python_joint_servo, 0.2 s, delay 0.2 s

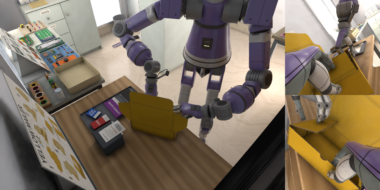R joints 28 66 -59 127 10 -54 64, 333 -211 51, -1 0 -100, 98 17 -1, 0, tips 15 39 124, 20 52 125, 5 51 124, -13 47 121. L joints 32 18 -34 90 86 -58 -69, 396 -60 93, 4 -52 -85, -7 85 -52, 47, tips 15 -16 125, 21 -77 125, 4 -78 125, -13 -79 122. Torso joints 512. Base. Camera 1012 45 883, -64 -30 -71, -35 93 -8
right.servo_j([0.486, 1.150, -1.023, 2.215, 0.181, -0.942, 1.121])
right.gripper.move(0.000)
right.move_thumb(0.015, 0.039, 0.124)
right.move_index(0.020, 0.052, 0.125)
right.move_middle(0.005, 0.051, 0.124)
right.move_ring(-0.013, 0.047, 0.121)
left.servo_j([0.556, 0.317, -0.594, 1.564, 1.497, -1.020, -1.212])
left.gripper.move(0.047)
left.move_thumb(0.015, -0.016, 0.125)
left.move_index(0.021, -0.077, 0.125)
left.move_middle(0.004, -0.078, 0.125)
left.move_ring(-0.013, -0.079, 0.122)
torso.move(0.512)
base.move(0.000, 0.000, 0.000)

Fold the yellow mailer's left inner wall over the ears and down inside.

right.servo_j([0.482, 1.143, -1.028, 2.201, 0.177, -0.936, 1.121])
right.move_thumb(0.015, 0.063, 0.113)
right.move_index(0.019, 0.031, 0.115)
right.move_middle(0.004, 0.048, 0.123)
right.move_ring(-0.012, 0.046, 0.120)
left.servo_j([0.679, 0.283, -0.742, 1.547, 1.244, -1.076, -0.982])
left.gripper.move(0.048)
left.move_thumb(0.015, -0.015, 0.125)
left.move_index(0.021, -0.078, 0.125)
